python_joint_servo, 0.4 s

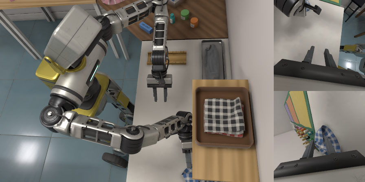R joints 82 -1 -127 59 64 -91 -131, 547 -161 76, 30 -73 -61, -23 57 -79, 34. L joints 80 55 -98 130 75 -48 1, 349 70 164, 14 -54 -83, -97 -25 0, 34. Torso joints 445. Base. Camera 592 -376 1222, -30 38 -88, 92 34 -17
right.servo_j([1.437, -0.023, -2.223, 1.023, 1.120, -1.592, -2.292])
right.gripper.move(0.034)
left.servo_j([1.400, 0.952, -1.703, 2.264, 1.305, -0.842, 0.023])
left.gripper.move(0.034)
torso.move(0.445)
base.move(0.000, 0.000, 0.000)

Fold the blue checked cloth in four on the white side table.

right.servo_j([1.393, -0.055, -2.178, 0.874, 1.064, -1.559, -2.407])
left.servo_j([1.393, 0.952, -1.706, 2.258, 1.303, -0.834, 0.017])
torso.move(0.444)
